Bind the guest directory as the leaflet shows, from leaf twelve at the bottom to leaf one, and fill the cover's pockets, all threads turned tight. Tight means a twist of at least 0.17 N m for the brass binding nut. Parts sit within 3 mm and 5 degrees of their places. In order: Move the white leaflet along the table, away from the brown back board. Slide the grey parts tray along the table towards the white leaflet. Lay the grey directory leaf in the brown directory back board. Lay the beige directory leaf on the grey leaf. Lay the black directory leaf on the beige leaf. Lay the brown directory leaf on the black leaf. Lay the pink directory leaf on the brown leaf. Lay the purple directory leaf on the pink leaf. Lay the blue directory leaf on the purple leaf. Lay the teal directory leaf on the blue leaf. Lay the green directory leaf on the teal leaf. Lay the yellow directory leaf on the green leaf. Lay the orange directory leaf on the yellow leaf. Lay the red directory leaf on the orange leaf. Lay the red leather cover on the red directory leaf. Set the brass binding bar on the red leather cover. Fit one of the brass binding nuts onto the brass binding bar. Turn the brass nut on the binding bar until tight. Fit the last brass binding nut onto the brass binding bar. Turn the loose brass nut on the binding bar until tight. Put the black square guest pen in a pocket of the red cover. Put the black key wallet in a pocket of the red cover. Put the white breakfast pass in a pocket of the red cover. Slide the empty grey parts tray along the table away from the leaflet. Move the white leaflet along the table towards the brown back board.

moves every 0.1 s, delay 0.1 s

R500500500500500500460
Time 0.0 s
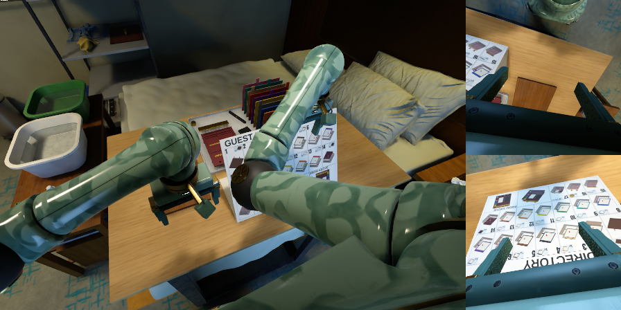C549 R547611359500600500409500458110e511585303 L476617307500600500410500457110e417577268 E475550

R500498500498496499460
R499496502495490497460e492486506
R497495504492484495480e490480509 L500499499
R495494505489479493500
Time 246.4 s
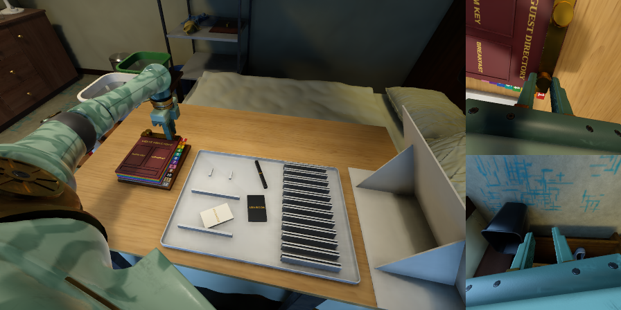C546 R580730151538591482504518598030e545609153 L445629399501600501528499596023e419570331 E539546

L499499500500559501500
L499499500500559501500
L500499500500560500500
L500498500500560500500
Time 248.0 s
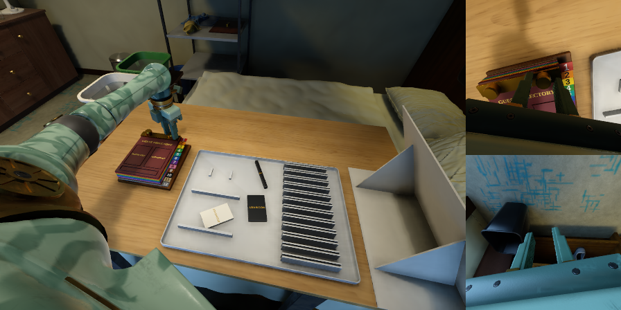C546 R580730151538591482504518598030e545609153 L445629399501600500579500438034e420572331 E539546

hold
L501500500500484500500
L501501500500467500500
L500500500500453500500
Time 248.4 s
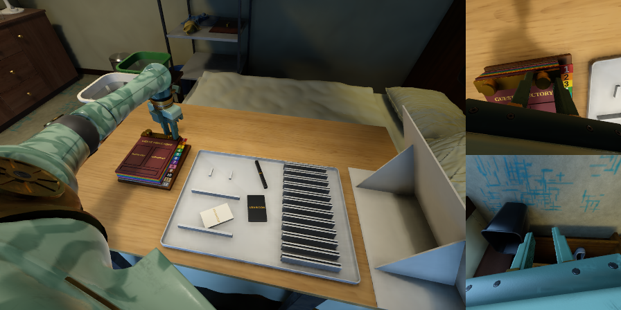C546 R580730151538591482504518598030e545609153 L445629399501600500591499458034e420572331 E539546

L499500499500445500500
L500499499500441500500
L500500500500440500500
L500499500500440500500
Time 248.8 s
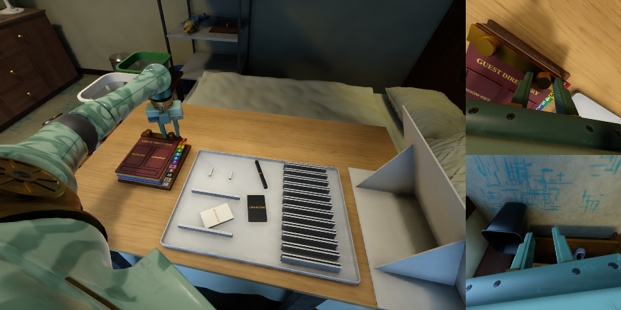C546 R580730151538591482504518598030e545609153 L445629399501600500592499540034e420571331 E539546

L500499500500440500500
L500499500500440501500
L500500500500439500500
L500500499500440500500
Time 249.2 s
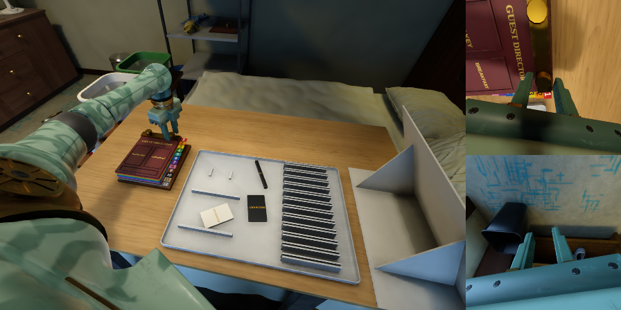C546 R580730151538591482504518598030e545609153 L445629399500600500537499593034e419570331 E539546

L500500499500440500500
L500499500500440500500
L500499500500440500500e502501500
L500500500500440500500
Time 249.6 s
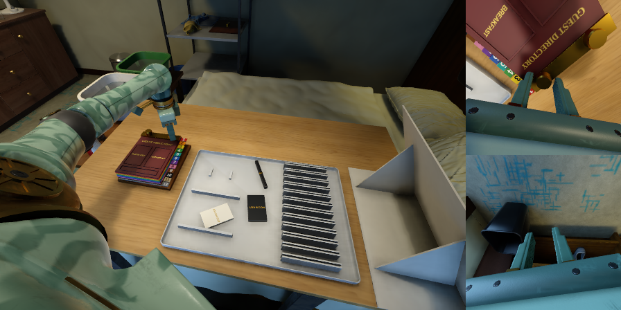C546 R580730151538591482504518598030e545609153 L445629399500600500442500581034e419570331 E539546

L500500499500440500500
L500500500500440500500
L500499500500440500500
L500500500500440500500
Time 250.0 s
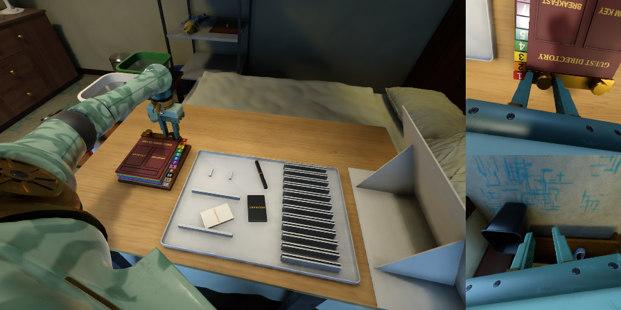C546 R580730151538591482504518598030e545609154 L445629399500600500400500506034e419569332 E539546

L500499500500440500500
L500499499500440500500
L500500499500440500500
L500500500501440500500
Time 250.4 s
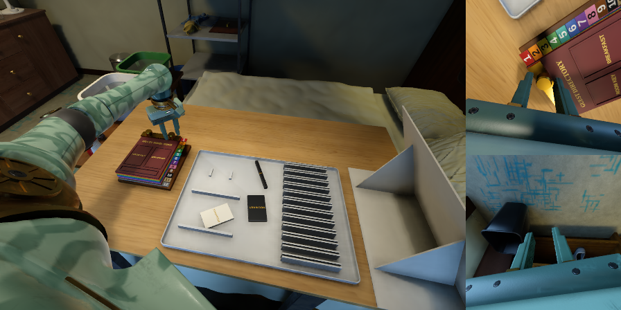C546 R580730151538591482504518598030e545609154 L445629399500600500432500426034e419568332 E539546

L500499500501442500500
L499499500500453500500
L499499500500467500466
L500500500500483500500
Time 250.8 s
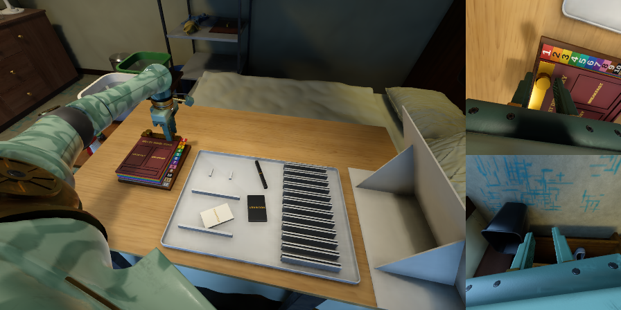C546 R580730151538591482504518598030e545609154 L445629399500600500490500400033e419568332 E539546

hold
hold
L500500499500503500500
L500500499500516500500
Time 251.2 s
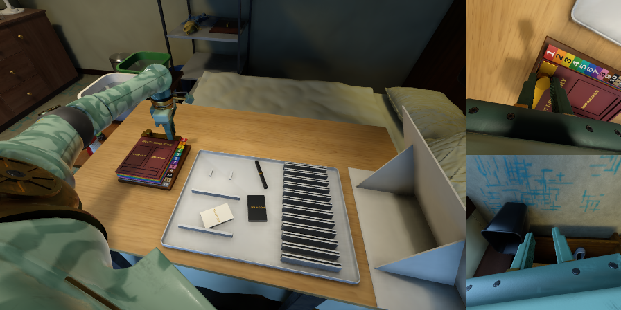C546 R580730151538591482504518598030e545609154 L445629399500600500498500400024e418568332 E539546

L500500500500532500500
L500500500500546500500
L500500500500555500500
L500500500500559500500
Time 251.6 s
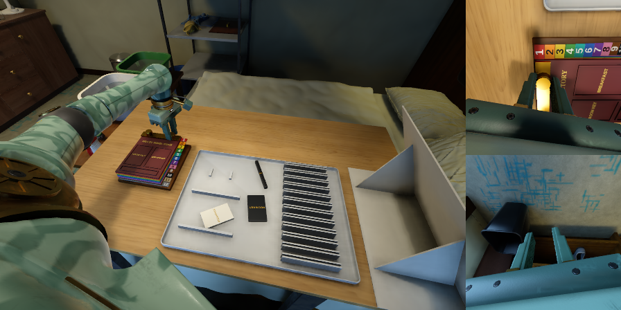C546 R580730151538591482504518598030e545609154 L445629399500600500450500414024e419568332 E539546

L500500500500560500500
L500500500500560500500
L501500500500560500500
L501499500499560500500
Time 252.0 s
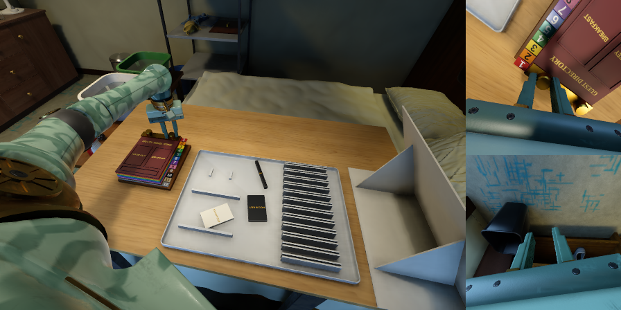C546 R580730151538591482504518598030e545609154 L445629399500600501401500484024e419569331 E539546

L501499500499560500500
L501499500500560500500
L501499500500560499500
L501499500500560500500
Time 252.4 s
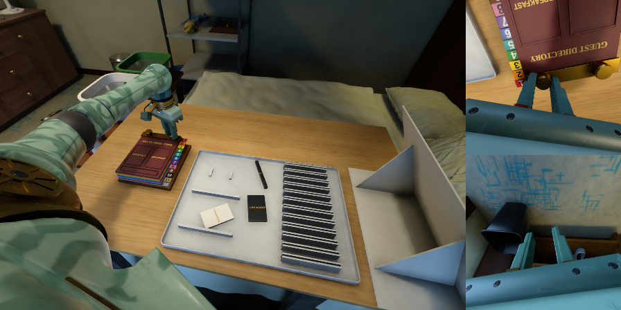C546 R580730151538591482504518598030e546609154 L445629399500600500425500567024e419570331 E539546

L501499500500560500500
L501499500500561500500
L501499500500561500500
L501499500500560500500
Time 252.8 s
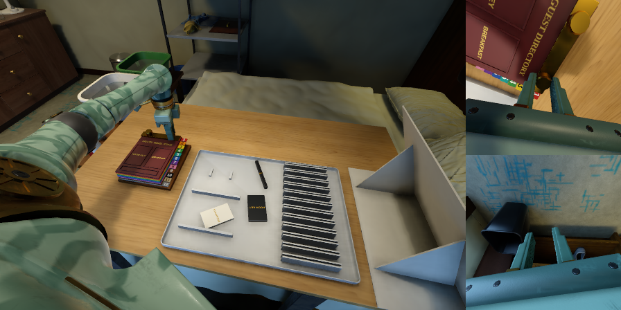C546 R580730151538591482504518598030e546609154 L445629399500600501505499600024e420570331 E539546

L501499500499560500500
L501499500499560500500
L501499499500560500500
L501499499500560500500
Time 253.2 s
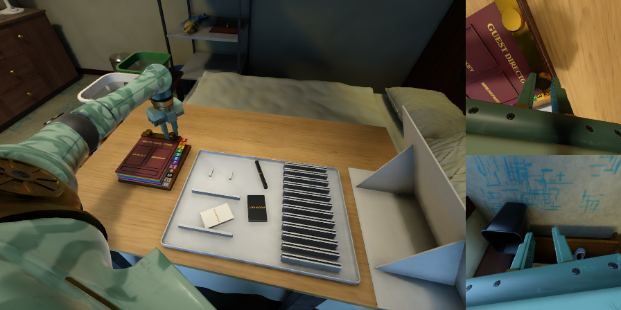C546 R580730151538591482504518598030e546609154 L445629399500600500580500559024e420571331 E539546

L501499499500560500500
L501499500499560500500
L501499500499558500500
L501499500500547500500
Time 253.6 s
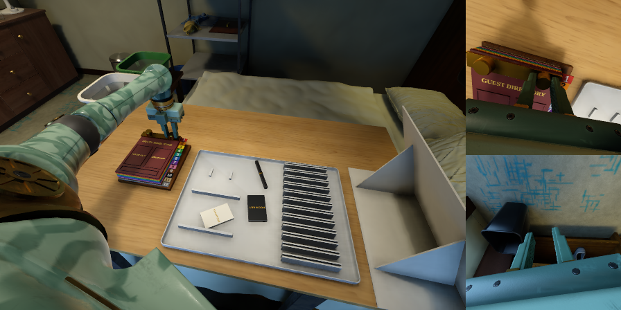C546 R580730151538591482504518598030e546609154 L445629399500600500594500466024e421572331 E539546

L501499499500533499510
L500499499500517499500
L499499500500506500500
hold
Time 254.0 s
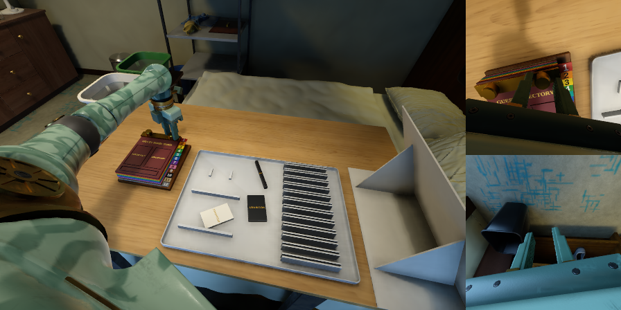C546 R580730151538591482504518598030e545609154 L445629399501600500579500439034e420572331 E539546

hold
hold
L500500500500484500500
L500500500500467500500
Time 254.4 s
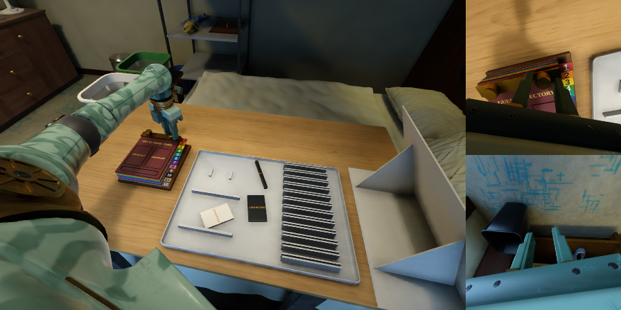C546 R580730151538591482504518598030e545609154 L445629399500600500580500440034e420572331 E539546

L500500500500453500500
L500499500500445500500
L500499500500442500500
L499500500500441500500
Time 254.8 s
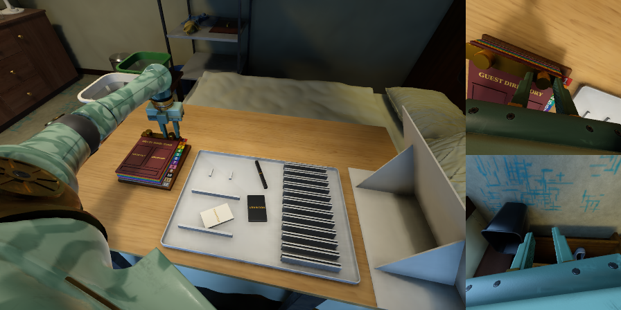C546 R580730151538591482504518598030e545609154 L445629399501600500600499508034e420572331 E539546

L499500500500440501500
L500500499500440501500
L501500499500440500500
L500500499500441500500
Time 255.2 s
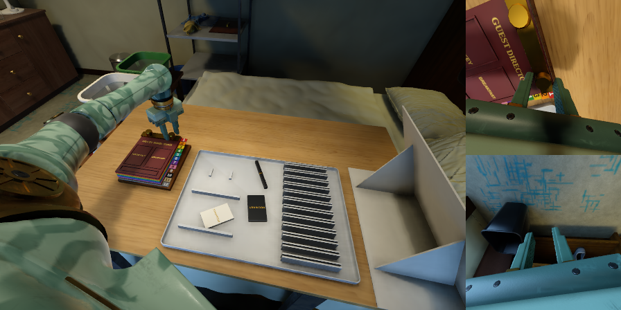C546 R580730151538591482504518598030e545609154 L445629399500600500557500582034e420571331 E539546

L500499500500441500500
L500499500500440500500
L500499500500440500500
L500499500500440500500
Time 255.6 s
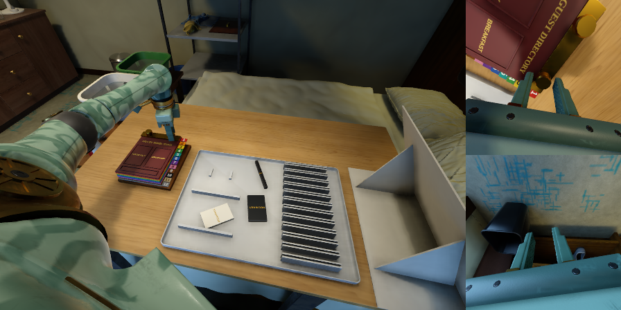C546 R580730151538591482504518598030e545609154 L445629399501600500463500593034e419570331 E539546

L500500500500441500500
L500500500500441500500
L500499499500440500500
L500499499500440500500
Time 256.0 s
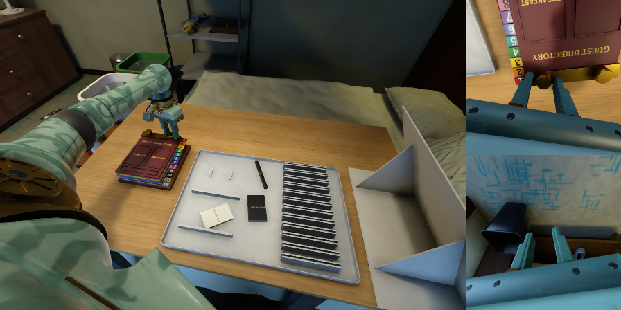C546 R580730151538591482504518598030e545609154 L445629399501600500409500541034e419569332 E539546

L500500500500441500500e501502500
L500500500500441500500
L500500499500440500500
L500499500500442500500
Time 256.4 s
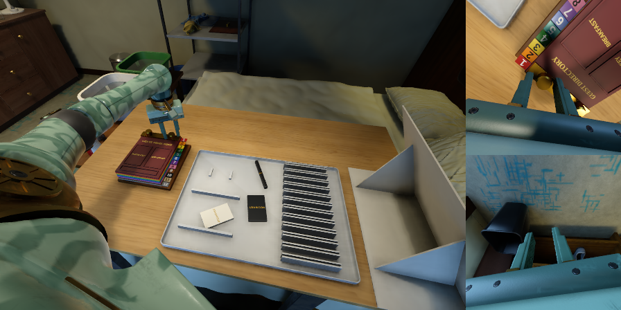C546 R580730151538591482504518598030e545609153 L445629399500600500410500456034e419569331 E539546

L500499500500454500500
L500500500500468500466
L500500500500483500500
L500500500
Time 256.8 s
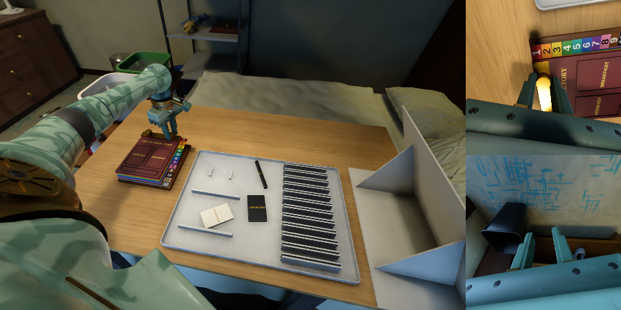C546 R580730151538591482504518598030e545609154 L445629399500600500452500412024e419568332 E539546

hold
L500500500500503500500
L500500500500516500500
L500500500500531500500
